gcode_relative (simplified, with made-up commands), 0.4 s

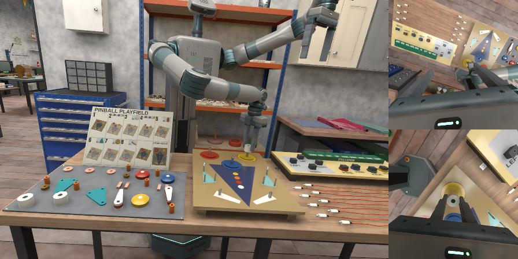R 491 101 98, 0 -1 -100, 100 8 0, 37. L 632 232 533, 0 0 -100, 0 -100 0, 128. Base. Camera 1130 -598 452, -82 48 -30, 48 87 7

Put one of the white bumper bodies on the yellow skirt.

T1 G91 G1 X-0.6 Y-0.5 Z-22.7 A0.0 B0.0 C0.0 S0.8
